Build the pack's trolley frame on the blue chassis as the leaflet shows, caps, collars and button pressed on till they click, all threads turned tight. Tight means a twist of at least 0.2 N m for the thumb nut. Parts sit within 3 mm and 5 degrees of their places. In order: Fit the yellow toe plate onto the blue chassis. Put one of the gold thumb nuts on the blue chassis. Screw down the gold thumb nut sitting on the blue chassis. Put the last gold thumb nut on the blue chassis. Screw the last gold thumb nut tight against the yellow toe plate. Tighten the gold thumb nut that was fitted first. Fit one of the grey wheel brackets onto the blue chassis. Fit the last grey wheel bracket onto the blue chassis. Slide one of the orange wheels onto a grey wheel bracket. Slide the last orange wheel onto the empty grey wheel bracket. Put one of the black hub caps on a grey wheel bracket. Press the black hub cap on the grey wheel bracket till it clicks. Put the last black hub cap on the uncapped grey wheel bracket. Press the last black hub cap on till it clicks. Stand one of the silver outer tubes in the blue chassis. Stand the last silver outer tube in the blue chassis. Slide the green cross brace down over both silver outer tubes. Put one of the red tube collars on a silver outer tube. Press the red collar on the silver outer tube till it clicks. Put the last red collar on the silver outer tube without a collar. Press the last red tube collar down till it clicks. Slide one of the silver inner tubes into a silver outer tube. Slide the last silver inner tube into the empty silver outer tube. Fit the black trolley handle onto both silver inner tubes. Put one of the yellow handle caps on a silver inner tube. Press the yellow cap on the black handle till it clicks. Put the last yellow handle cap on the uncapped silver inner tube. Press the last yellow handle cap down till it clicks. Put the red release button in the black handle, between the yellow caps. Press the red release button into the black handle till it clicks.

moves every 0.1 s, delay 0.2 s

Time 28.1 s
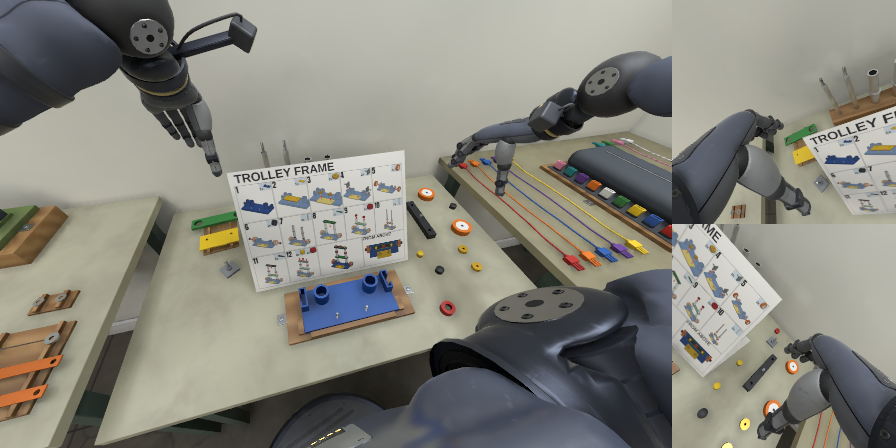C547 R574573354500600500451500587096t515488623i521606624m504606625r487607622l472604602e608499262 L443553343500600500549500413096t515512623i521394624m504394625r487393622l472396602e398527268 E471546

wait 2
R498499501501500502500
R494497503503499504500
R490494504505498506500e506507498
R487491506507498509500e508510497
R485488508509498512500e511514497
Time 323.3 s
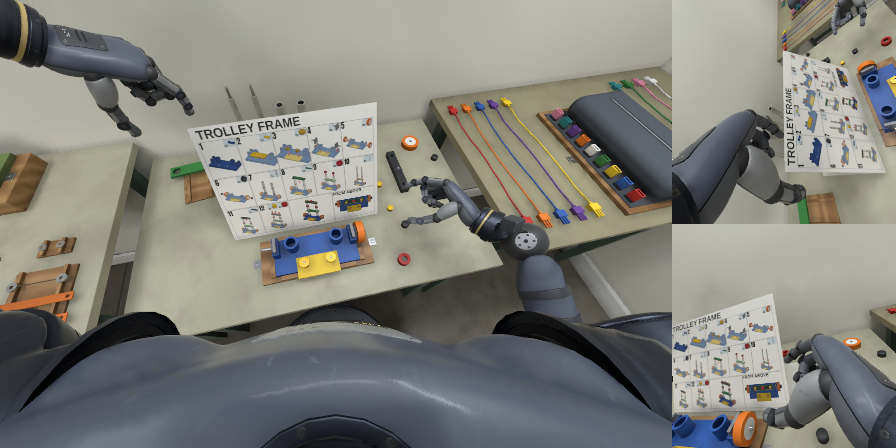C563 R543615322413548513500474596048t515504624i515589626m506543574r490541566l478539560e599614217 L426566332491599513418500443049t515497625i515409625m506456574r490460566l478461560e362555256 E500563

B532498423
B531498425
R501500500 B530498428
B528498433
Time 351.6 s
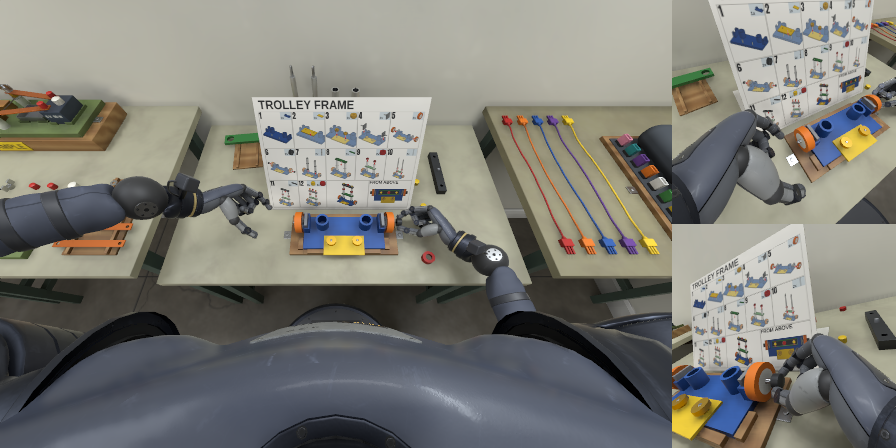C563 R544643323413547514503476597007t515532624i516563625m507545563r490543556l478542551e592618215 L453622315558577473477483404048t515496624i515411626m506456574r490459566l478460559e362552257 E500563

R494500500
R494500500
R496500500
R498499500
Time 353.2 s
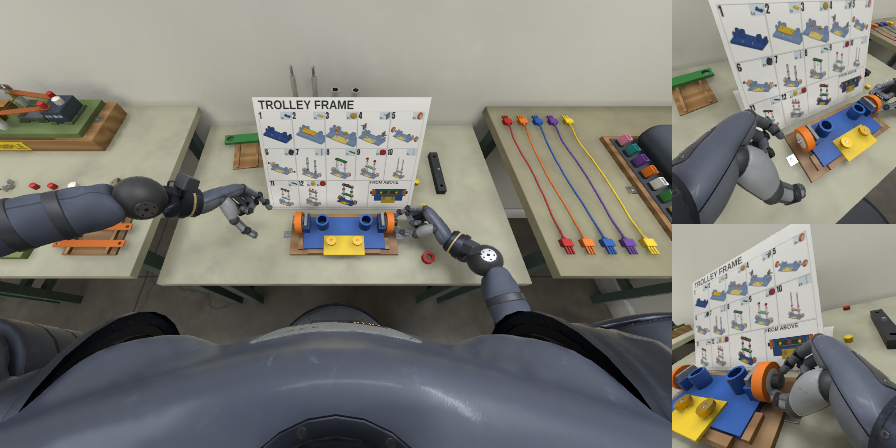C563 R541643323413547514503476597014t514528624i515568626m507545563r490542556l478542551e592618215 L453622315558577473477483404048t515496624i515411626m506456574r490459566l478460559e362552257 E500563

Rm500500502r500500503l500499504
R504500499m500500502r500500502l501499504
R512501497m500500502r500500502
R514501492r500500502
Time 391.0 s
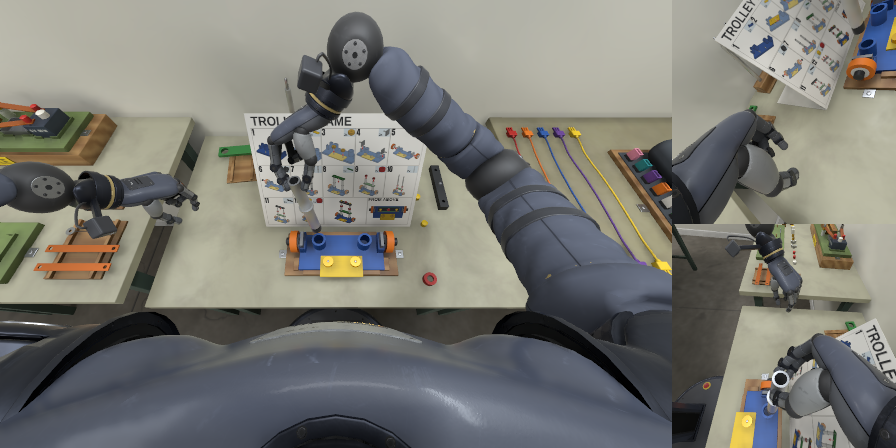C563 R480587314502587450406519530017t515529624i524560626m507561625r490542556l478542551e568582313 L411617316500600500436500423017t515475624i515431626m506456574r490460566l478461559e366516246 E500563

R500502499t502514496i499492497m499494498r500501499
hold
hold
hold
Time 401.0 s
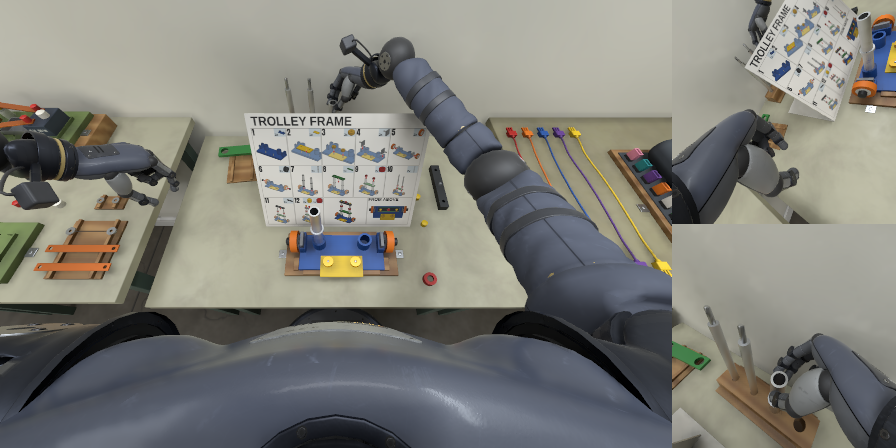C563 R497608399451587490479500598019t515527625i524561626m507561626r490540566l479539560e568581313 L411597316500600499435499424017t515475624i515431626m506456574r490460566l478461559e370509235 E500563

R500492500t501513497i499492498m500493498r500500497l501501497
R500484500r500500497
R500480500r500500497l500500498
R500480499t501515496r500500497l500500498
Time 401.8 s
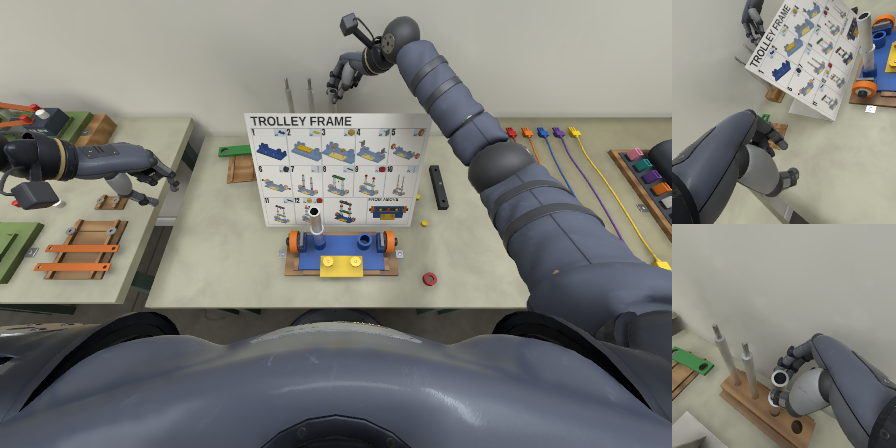C563 R497600398451587490479500598017t515530624i524561626m506561626r491540560l479540554e569578314 L411597316500600499435499424017t515475624i515431626m506456574r490460566l478461559e370509235 E500563

Rr499501499l500501499
hold
R501498499500499500500
R503490496501497499500t502515496r500502499
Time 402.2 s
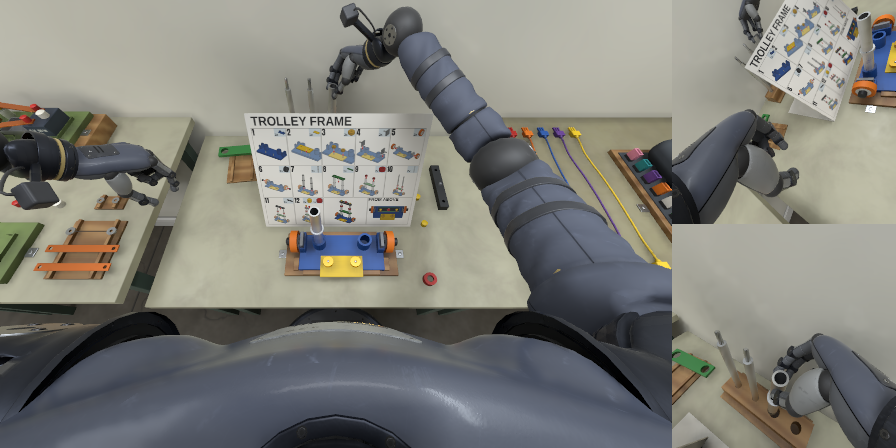C563 R497597399451587490479500598017t514530624i524561626m507561626r490541557l479541552e569577315 L411597316500600499435499424017t515475624i515431626m506456574r490460566l478461559e370509235 E500563

R506478492503495499500
R510465487504492499500
R513457483505490498500
R513454479505489499500e520483500
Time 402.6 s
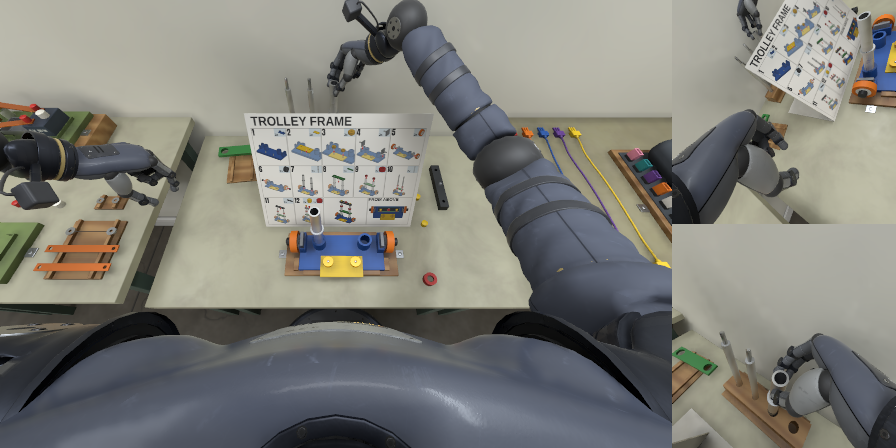C563 R498594397452587489476499597017t514530624i524561626m507561626r490542556l478542551e571575315 L411597316500600499435499424017t515475624i515431626m506456574r490460566l478461559e370509235 E500563

R513454478505489499500
R513454477505489500500
R513455475505489500500
R512456473505490501500
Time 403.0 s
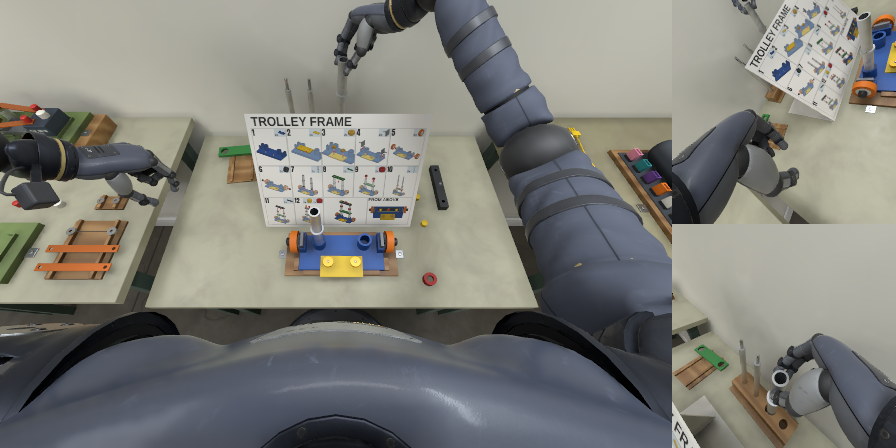C563 R504574388456589489460491591016t515530624i524561626m507561626r490543556l478542551e579569315 L411597316500600499435499424017t515475624i515431626m506456574r490460566l478461559e369509235 E500563

R512457471504490502500
R512460469504490502500
R511463466505490503500
R511468461505489504500
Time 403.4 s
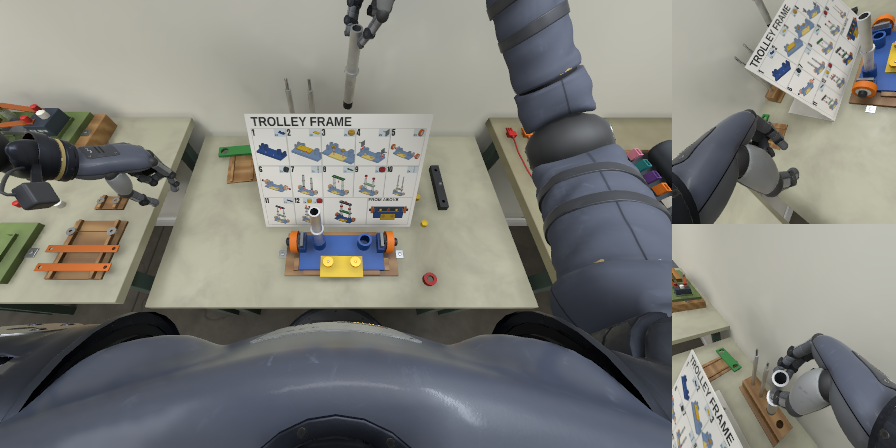C563 R509555377456589489447484583016t515530624i524561626m507561626r490543556l478542551e585564314 L411597316500600499435499424017t515475624i515431626m506456574r490460566l478461559e369509235 E500563

R512475457504488504500
R511486453504487505500
R510497451503486506500
R510510453502486505500e521523481
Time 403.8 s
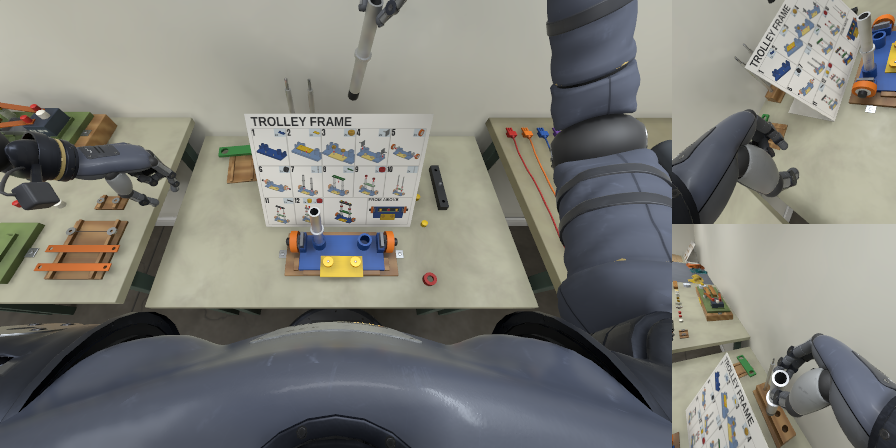C563 R513541362454588489437476573016t515530624i524561626m507561626r490543556l478542551e592563311 L411597316500600499435499424017t515475624i515431626m506456574r490460566l478461559e369509235 E500563

R509521456502487504500
R508530460501487503500
R507537464499487502500
R506541468498488501500
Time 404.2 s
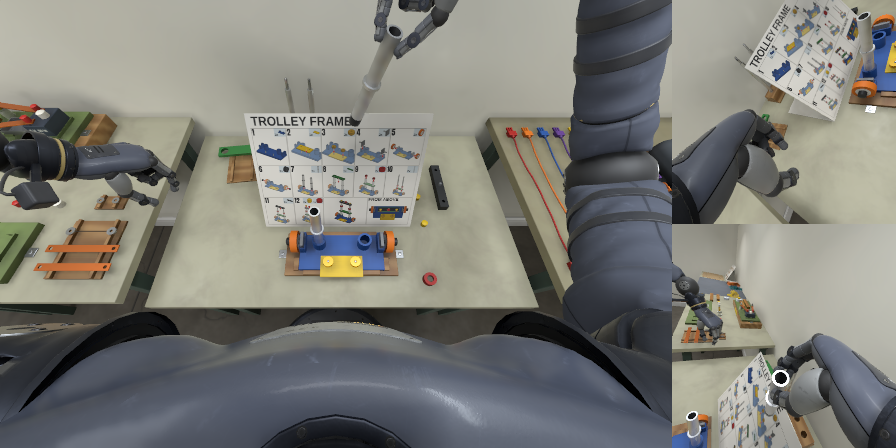C563 R518542342451586485426468558016t515530624i524561626m507561626r490543556l478542551e601572303 L411597316500600499435499424017t515475624i515431626m506456574r490460566l478461559e369509235 E500563

R506543470498489500500
R506544473498490499500i498492497
R505545475497490497500
R505545476497491496500
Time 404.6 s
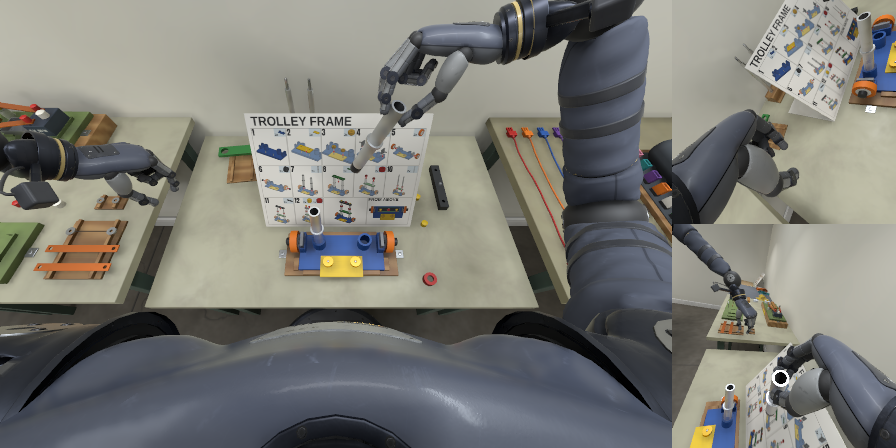C563 R521560324453584475416466543016t515530624i524561626m507561626r490543556l478542551e607585291 L411597316500600499435499424017t515475624i515431626m506456574r490460566l478461559e369509235 E500563

R505545477497491496500
R504544479497492495500
R504541481497493495500
R503530486498495496500
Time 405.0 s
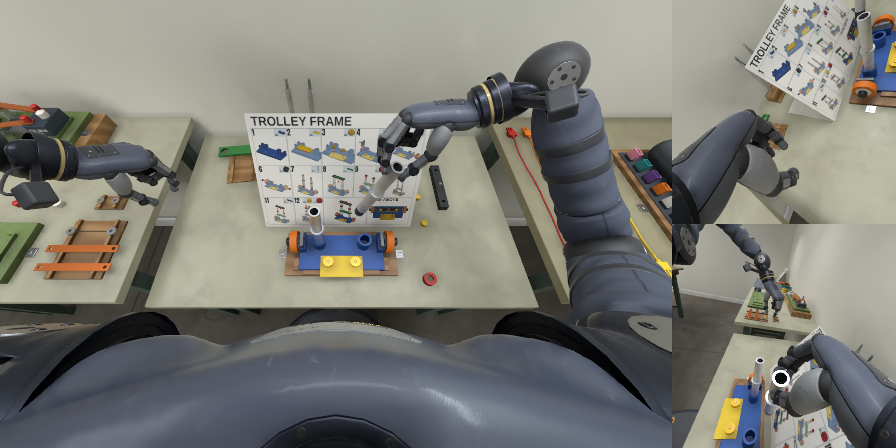C563 R524580313461585465410472532016t515530624i524561625m507561625r490543556l478542551e610594279 L411597316500600499435499424017t515475624i515431626m506456574r490460566l478461559e369509235 E500563

R502518492499497497500
R501509497
R500503499
hold
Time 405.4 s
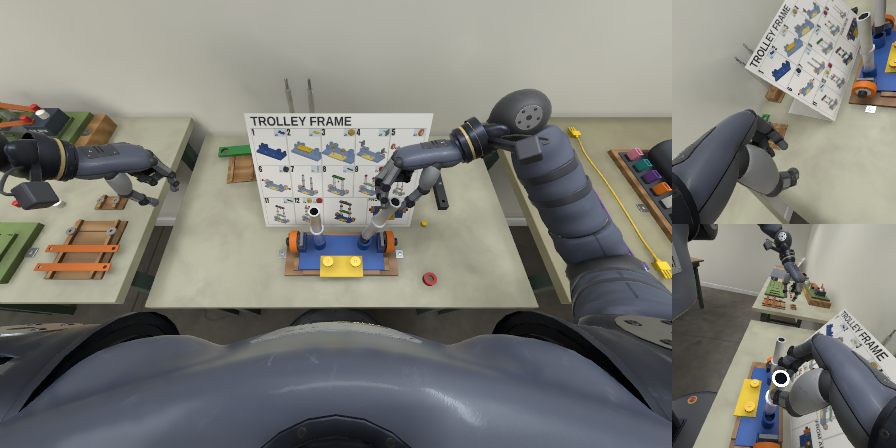C563 R525594307469586460406478525016t515530624i524561625m507561625r490543556l478542551e612597273 L411597316500600499435499424017t515475624i515431626m506456574r490460566l478461559e369509235 E500563

hold
R500500500501500500500
R500502500503500501500
R501504500504501501500
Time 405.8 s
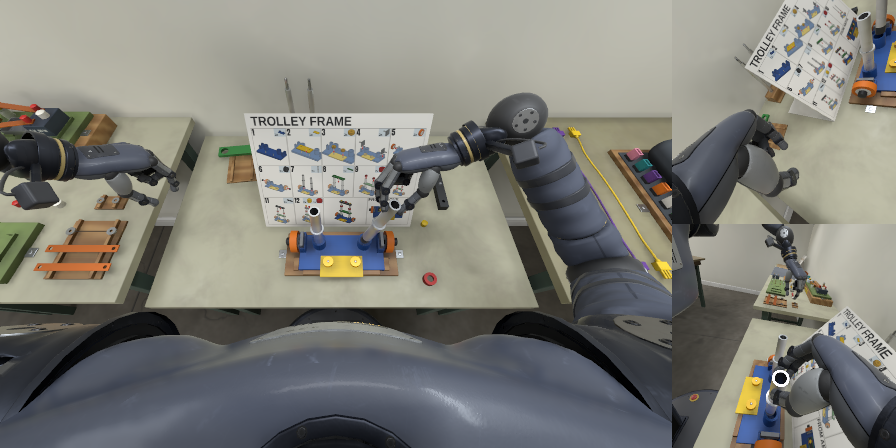C563 R525595307469586460406478525016t515530624i524561625m507561625r490543556l478542551e612597273 L411597316500600499435499424017t515475624i515431626m506456574r490460566l478461559e369509235 E500563

R501505500
R501505500
R501503500
R503501499
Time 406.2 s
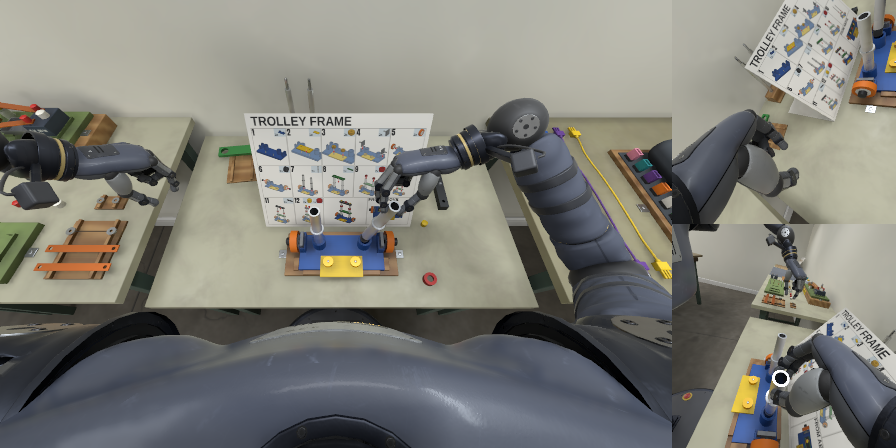C563 R526596307469588464406477525016t515530624i524561625m507561625r490543556l478542551e612598271 L411597316500600499435499424017t515475624i515431626m506456574r490460566l478461559e369509235 E500563

R504500499
R503499499
R500499500499500499500
R496500501499500497500
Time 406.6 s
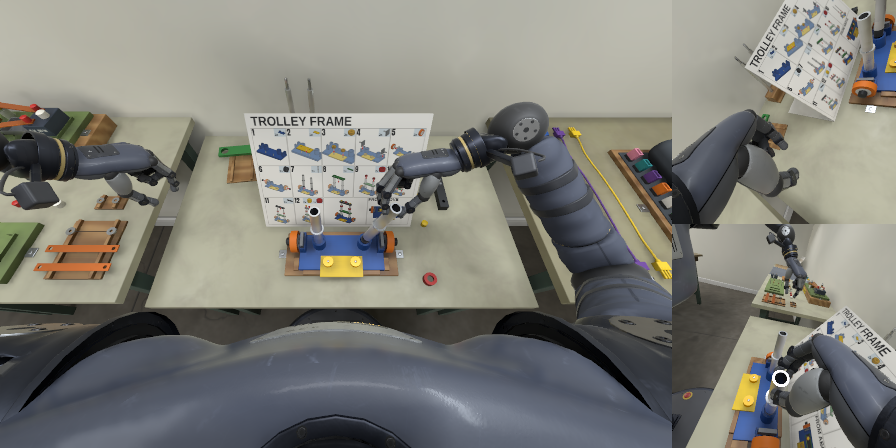C563 R527597307468588464406477525016t515530624i524561625m507561625r490543556l478542551e613598269 L411597316500600499435499424017t515475624i515431626m506456574r490460566l478461559e370509235 E500563

R494500502499500496500
R493500502499499496500
R494500502499500496500
R494500501499500496500
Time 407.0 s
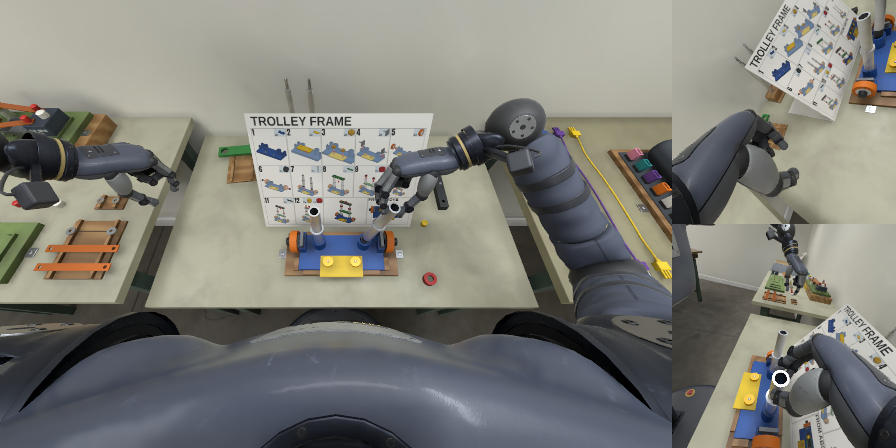C563 R526597307471588463405479525016t515530624i524561625m507561625r490543556l478542551e612597272 L411597316500600499435499424017t515475624i515431626m506456574r490460566l478461559e369509235 E500563

R494500501499500496500
R494501501499500497500
R494501501500500497500
R494501501500500497500
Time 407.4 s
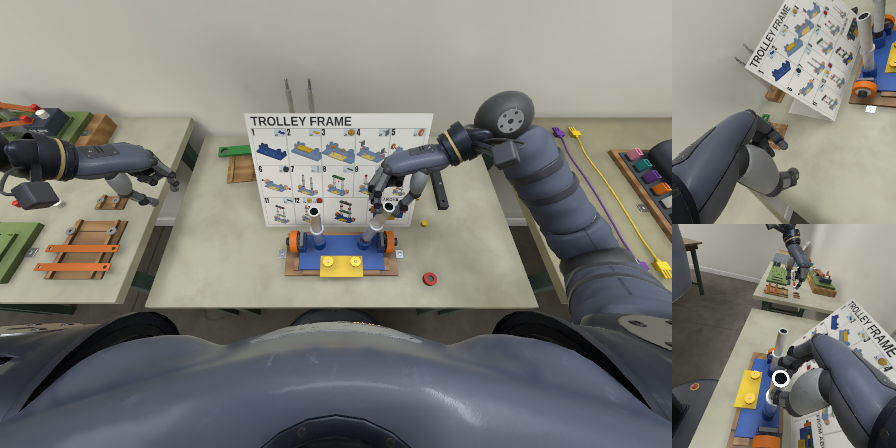C563 R523597307477589461404487525017t515530625i524561625m507561625r490543556l478542551e610597277 L411597316500600499435499424017t515475624i515431626m506456574r490460566l478461559e369509235 E500563

R495500502499500497500
R495501502499500496500
R494502502499500496500
R494502501499500497500
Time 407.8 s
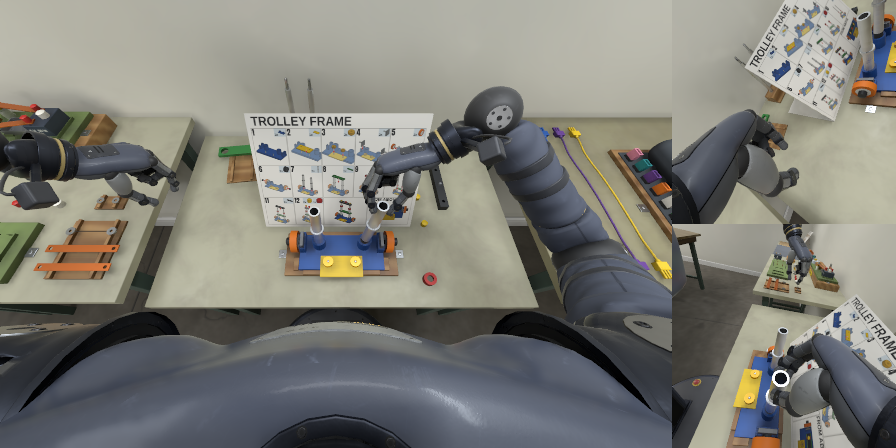C563 R521598308481590460404491525016t515530624i524561625m507561625r490543556l478542551e607596280 L411597316500600499435499424017t515475624i515431626m506456574r490460566l478461559e369509235 E500563

R495502501499500498500
R495502501500500498500
R495503501500500497500
R497503501
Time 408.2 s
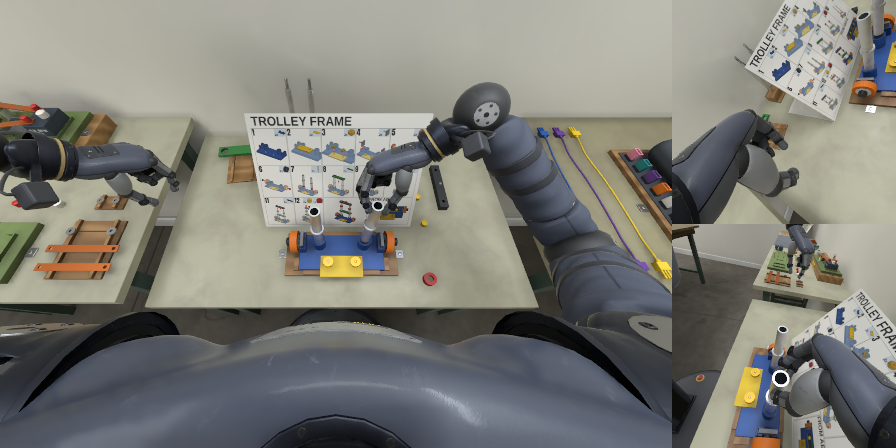C563 R519599309485590459403496525016t515530624i524561625m507561625r490543556l478542551e605596283 L411597316500600499435499424017t515475624i515431626m506456574r490460566l478461559e370509235 E500563

R499504500
R500506500
R500506500
R500505500
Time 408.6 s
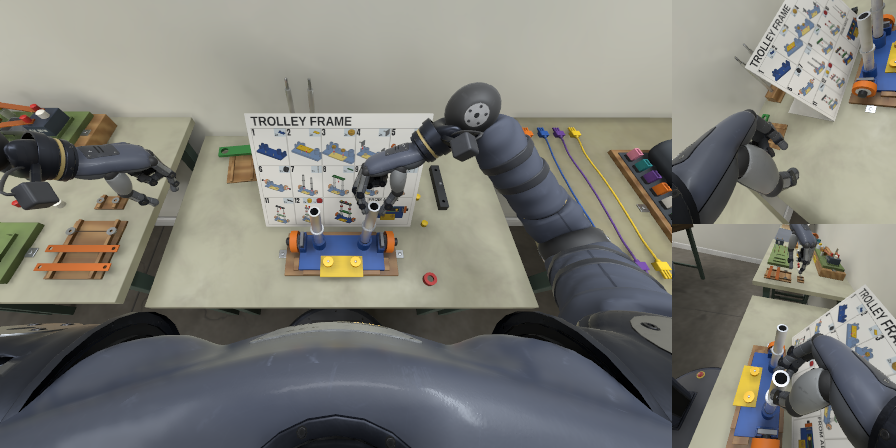C563 R517601309488590458403499525016t515530624i524561625m507561625r490543556l478542551e603596285 L411597316500600499435499424017t515475624i515431626m506456574r490460566l478461559e370509235 E500563

R500505500
R500506500
R500506500
R501504500
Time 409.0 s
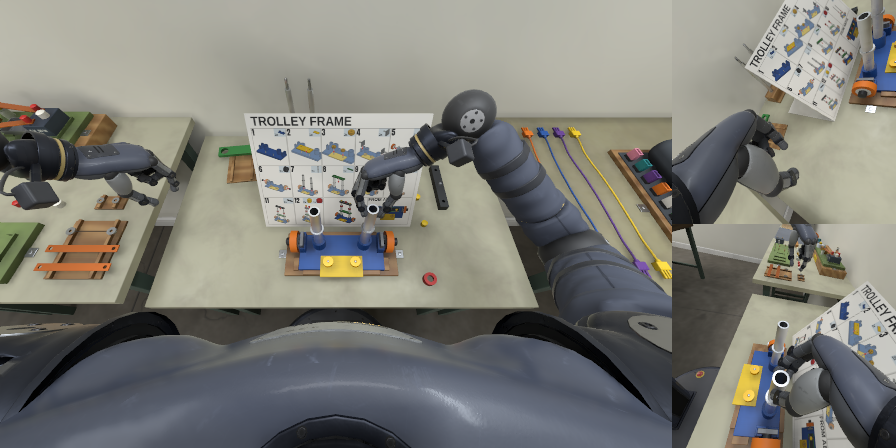C563 R517603309488590458403499525016t515530624i524561625m507561625r490543556l478542551e603597284 L411597316500600499435499424017t515475624i515431626m506456574r490460566l478461559e369509235 E500563

hold
hold
hold
Rt501508498i499496499m500497499
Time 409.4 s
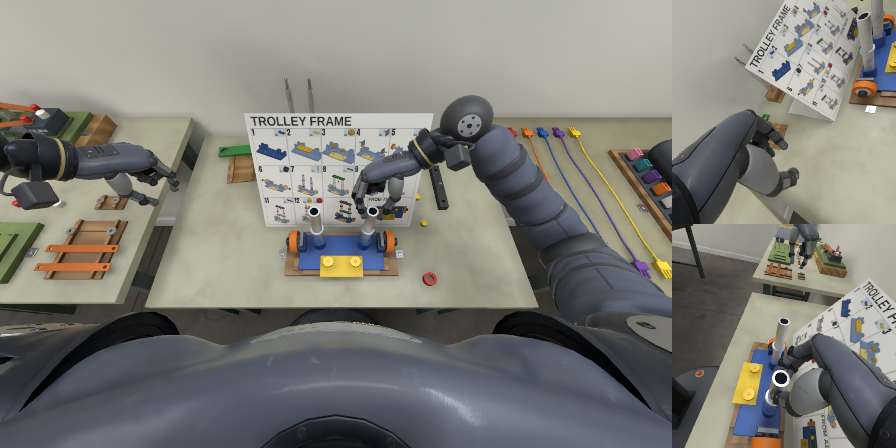C563 R517605309488590459403499525016t515530624i524561625m507561625r490543556l478542551e604598283 L411597316500600499435499424017t515475624i515431626m506456574r490460566l478461559e369509235 E500563

R500500500499501500500t500499500i500499500m500499500
Rt500498500i500502500m500502500
Rt500498500i500503500m500503500
R500500500500501499500t500497500i500504500m500504500
R500499500t500493500i500508500m500509500r500499502l500499501
R501490502t500494500i500508500m500508500r500500504l500500503
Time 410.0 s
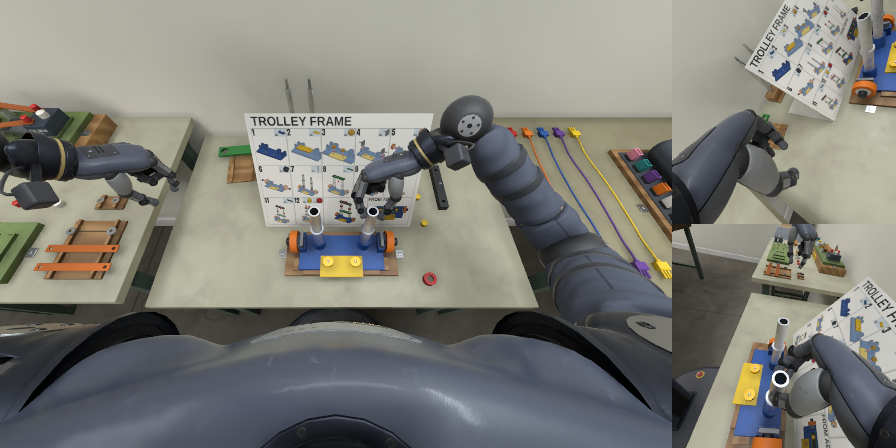C563 R517605309488590458403499526021t515527625i524563626m507563626r490543556l478542551e604598283 L411597316500600499435499424017t515475624i515431626m506456574r490460566l478461559e369509235 E500563

R502481505500499501500r500499503l500499504
R502478507r500498506
R501480506500499500500r500498505l501497504
R500488503r500499505l501498503
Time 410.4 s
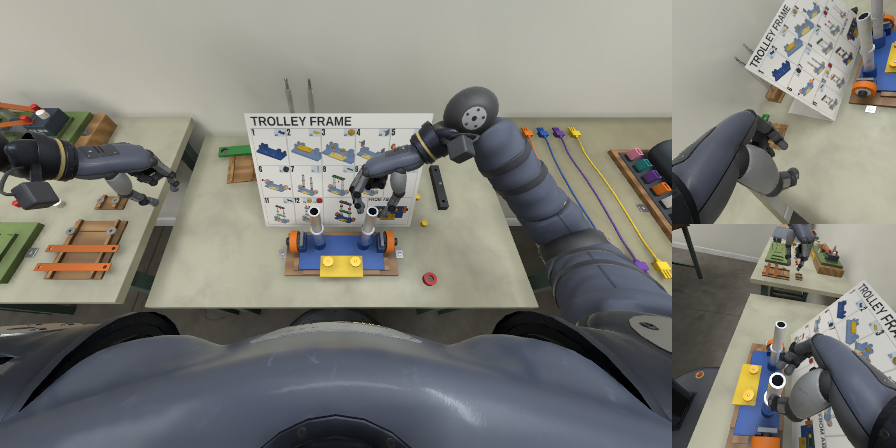C563 R518601310488590458404499527035t515521625i524572626m507572626r490542559l478541554e603596285 L411597316500600499435499424017t515475624i515431626m506456574r490460566l478461559e369509235 E500563

R500496501r500500502l501499503
Rr500500502
Rl500500502
Rl500500501
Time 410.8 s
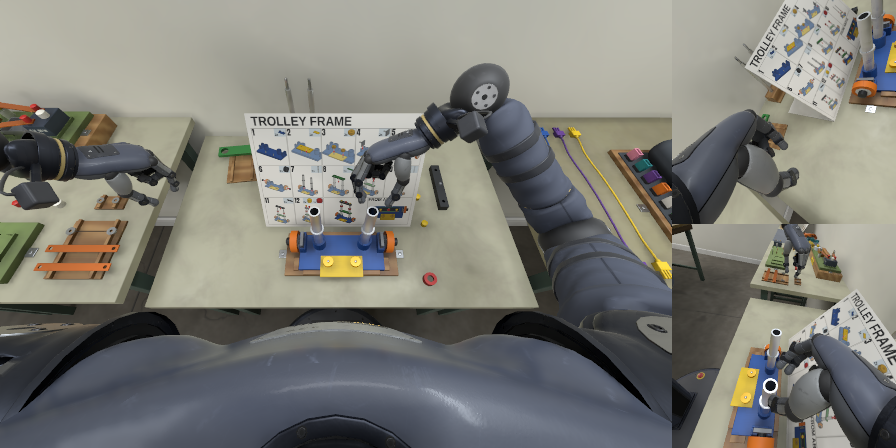C563 R518595312488590458403499526037t515521625i524572626m507572626r490540565l479539559e602594288 L411597316500600499435499424017t515475624i515431626m506456574r490460566l478461559e369509235 E500563

Lt500504501i500495501m499500504
Lt500515502i502483502m499497521
Lt500527501i504472501m498476543
Lt500531498i507474498m498452544
Lt500523497i506480497m501443529
Lt500513497i505490497m502462509
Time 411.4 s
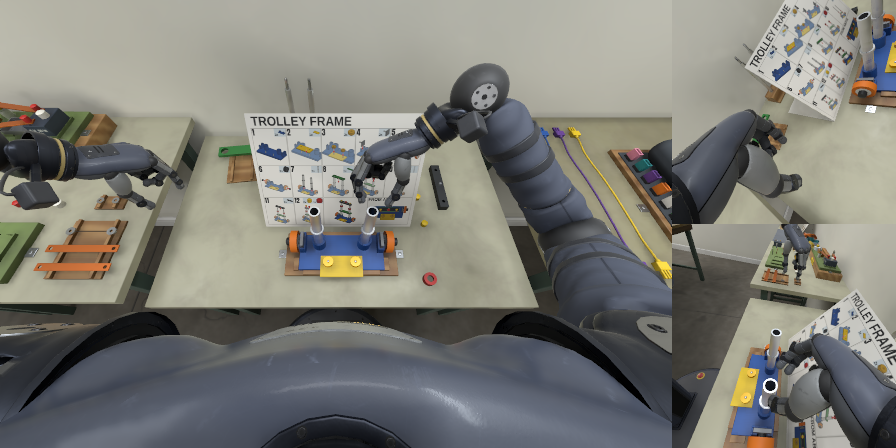C563 R518595312488590458403499526037t515521625i524572626m507572626r490540566l479539559e602594288 L411597316500600499435499424040t515489626i516414628m505453597r490460566l478461559e369509235 E500563

Lm502479501
hold
Lt500498501i501499500m500501500
R509497501501502500500 L497506506501502498500t500486502i500508500m500512500
